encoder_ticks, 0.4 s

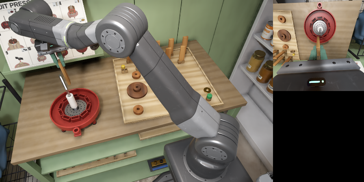R joints -50 50 39 0 91 47, 536 464 307, 0 -1 -100, -4 100 -1, 11. Torso joints 544. Base. Camera -163 300 833, 64 -14 -75, -27 -96 -5
1479,2622,2492,2044,3082,2588,11,544,0,0,2048

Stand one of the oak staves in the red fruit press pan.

1422,2701,2431,2046,3058,2858,0,544,0,0,2048
